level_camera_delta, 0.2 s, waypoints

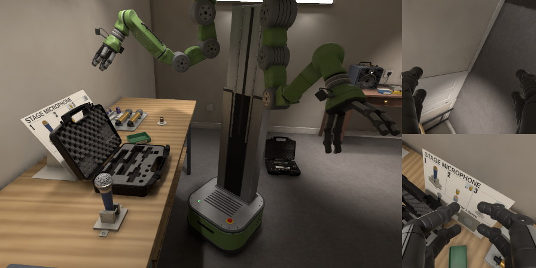R -473 184 1087, -55 77 -33, -53 -1 85, 24, tips 18 -20 147, 18 20 147, -18 20 147, -18 -20 147. L 402 254 506, 13 70 -70, -31 70 65, 126, tips 18 74 147, 18 -74 147, -18 -74 147, -18 74 147. Base. Camera 590, 1 44 90, 100 -3 0

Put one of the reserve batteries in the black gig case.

R499499513498500500500i500500500m500500500r500499500 L499492513499500500500 B499499500
